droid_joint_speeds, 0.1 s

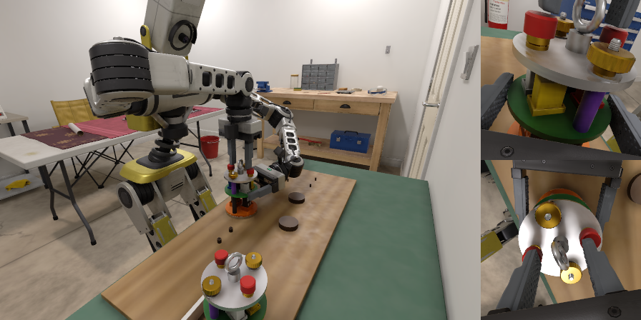R joints 105 26 -99 116 -79 82 3, 345 -49 169, 0 0 -100, 100 -7 0, 44. L joints 58 33 -91 86 -19 54 -110, 346 -47 85, -38 -92 -9, -92 38 0, 94. Torso joints 375. Base. Camera 704 -578 424, -52 77 -36, 83 55 -2

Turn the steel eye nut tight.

[-0.15, 0.02, 0.17, 0.00, -0.09, 0.15, -2.22, 0.60, 0.00, 0.00, 0.00, 0.01, 0.00, 0.00, 0.00, 0.23, 0.000, 0.000, 0.000, 0.00]
